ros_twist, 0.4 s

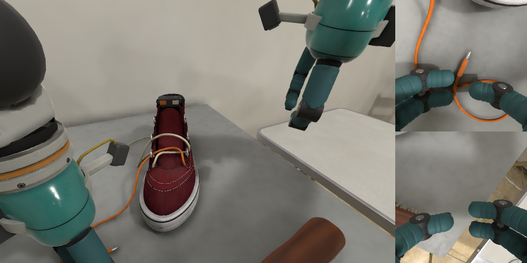R 390 -204 952, 20 -2 -98, 77 -62 17, 14, tips 0 -16 129, 12 15 130, -12 15 131. L 328 90 817, -1 0 -100, -73 -68 1, 14, tips 0 16 129, 12 -15 130, -12 -15 131. Base. Head -12 30. Camera 197 -19 1059, 85 -18 -50, -21 -98 0

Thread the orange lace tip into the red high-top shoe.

right_twist: {linear: {x: 0.000, y: 0.000, z: 0.000}, angular: {x: 0.00, y: 0.00, z: 0.00}}
right_gripper: {position: 0.014}
right_thumb: {thumb_x: 0.000, thumb_y: 0.000, thumb_z: 0.000}
right_index: {index_x: 0.000, index_y: 0.000, index_z: 0.000}
right_middle: {middle_x: 0.000, middle_y: 0.000, middle_z: 0.000}
left_twist: {linear: {x: 0.002, y: 0.000, z: -0.013}, angular: {x: 0.02, y: 0.00, z: 0.09}}
left_gripper: {position: 0.014}
left_thumb: {thumb_x: 0.000, thumb_y: 0.000, thumb_z: 0.000}
left_index: {index_x: 0.000, index_y: 0.000, index_z: 0.000}
left_middle: {middle_x: 0.000, middle_y: 0.000, middle_z: 0.000}
cmd_vel: {linear: {x: 0.000, y: 0.000}, angular: {z: 0.000}}
head: {pan: 0.00, tilt: 0.00}
